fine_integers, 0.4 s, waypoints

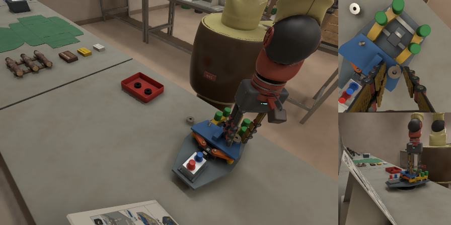R 500 241 115, 0 1 -100, -62 78 1, 38. Base. Camera 888 255 504, -60 -39 -70, -61 79 8
50044,24094,11492,-10321,29666,90,3757,0,0,0

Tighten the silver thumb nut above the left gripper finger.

50002,24040,11537,-12095,28994,90,3505,11,-10,0
